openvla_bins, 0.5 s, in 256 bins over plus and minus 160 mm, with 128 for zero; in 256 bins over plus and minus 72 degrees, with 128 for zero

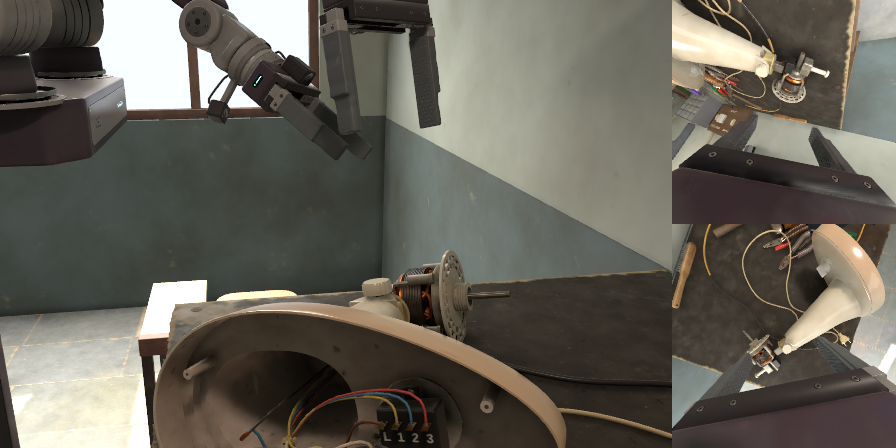R 59 -111 659, 14 99 7, -75 15 -64, 110. L 16 -98 802, 72 66 -21, 35 -9 93, 88. Camera 374, 0 -95 -30

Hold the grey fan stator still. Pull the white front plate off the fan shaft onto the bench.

188 117 162 115 92 113 255 139 136 102 127 134 108 204
